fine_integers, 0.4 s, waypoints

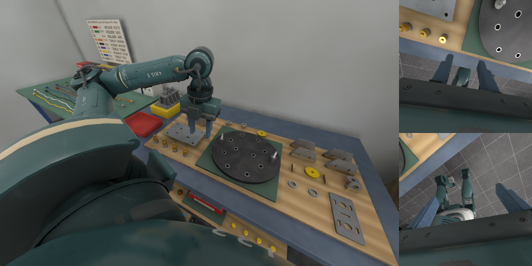R 303 -180 344, 0 0 -100, 0 -100 0, 110. L 311 321 160, 0 -1 -100, 39 -92 1, 47. Base. Head 49 40. Camera 85 64 443, 50 58 -64, 76 -65 0
30291,-17970,34375,-31405,-2,5,11000,31085,32148,16014,30697,6291,-57,4687,0,0,0,8566,6967

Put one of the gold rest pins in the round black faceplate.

30306,-17984,34360,-31415,-1,1,11000,28443,38225,10551,30278,8091,-110,4187,-11,4,1,8560,6969
